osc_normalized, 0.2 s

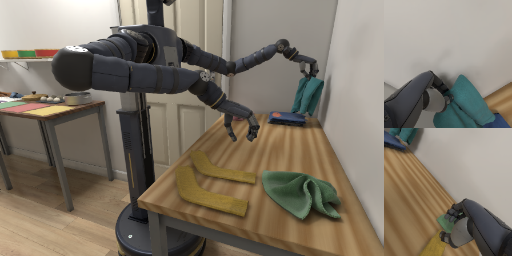R 479 -244 923, 16 6 -98, 93 33 17, 30, tips 15 24 124, 21 69 125, 4 69 125, -13 70 122, -28 71 109. L 722 376 1048, 26 0 -96, -96 1 -26, 0, tips 18 -46 122, 16 -60 126, 4 -53 125, -13 -49 121, -27 -51 109. Base. Camera 569 -894 1172, -35 88 -32, 93 37 -2

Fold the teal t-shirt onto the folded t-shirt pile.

[0.000, 0.000, 0.000, 0.000, 0.000, 0.000, 0.37, 0.000, 0.000, 0.000, 0.000, 0.000, 0.000, 0.000, 0.000, 0.000, 0.000, 0.000, 0.000, 0.000, 0.000, 0.000, 0.000, 0.000, 0.000, 0.000, 0.000, 0.000, 1.00, 0.000, 0.000, 0.000, 0.000, 0.000, 0.000, 0.000, 0.000, 0.000, 0.000, 0.000, 0.000, 0.000, 0.000, 0.000, 0.000, 0.000, 0.000]
